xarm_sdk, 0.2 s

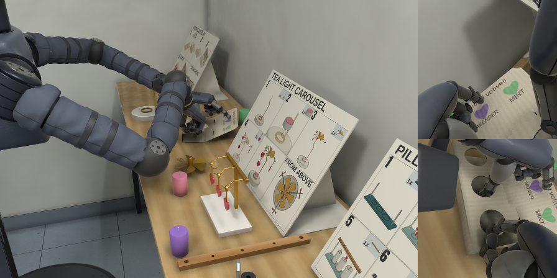R 526 21 807, -27 -1 -96, 88 41 -24, 0, tips 33 78 94, 29 110 121, 5 41 64, -10 38 59, -22 37 55. L 659 94 817, 37 -23 -90, -77 47 -44, 77, tips 15 17 120, 15 -106 124, 6 -44 74, -10 -40 66, -22 -39 60. Base. Camera 155 -1129 1355, 34 85 -42, 93 -38 -2
right.set_servo_cartesian([526.1, 20.9, 806.7, -165.8, -5.9, 113.3])
right.set_gripper_position(0)
right.move_thumb(32.8, 78.5, 94.1)
right.move_index(28.6, 110.2, 121.0)
right.move_middle(5.4, 40.5, 64.1)
right.move_ring(-9.8, 37.5, 59.0)
right.move_little(-21.7, 37.2, 54.7)
left.set_servo_cartesian([659.3, 93.9, 816.8, -154.1, 0.1, -121.2])
left.set_gripper_position(681)
left.move_thumb(14.5, 17.3, 119.9)
left.move_index(15.4, -105.7, 123.5)
left.move_middle(6.1, -43.6, 74.1)
left.move_ring(-9.8, -40.0, 66.0)
left.move_little(-21.6, -39.2, 59.6)
base.move(0.0, 0.0, 0.0)

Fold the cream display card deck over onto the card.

right.set_servo_cartesian([526.2, 19.9, 799.5, -165.7, -5.8, 113.2])
right.move_thumb(33.1, 77.5, 94.2)
right.move_index(28.5, 109.4, 120.9)
right.move_middle(5.4, 40.5, 64.0)
right.move_ring(-9.8, 37.6, 58.8)
right.move_little(-21.5, 37.2, 54.7)
left.set_servo_cartesian([659.5, 94.0, 814.2, -153.8, 0.1, -121.2])
left.set_gripper_position(671)
left.move_thumb(15.4, 16.1, 120.8)
left.move_middle(6.1, -43.4, 73.3)
left.move_ring(-9.8, -40.0, 65.3)
left.move_little(-21.2, -39.1, 58.9)
base.move(0.1, 0.0, 0.0)
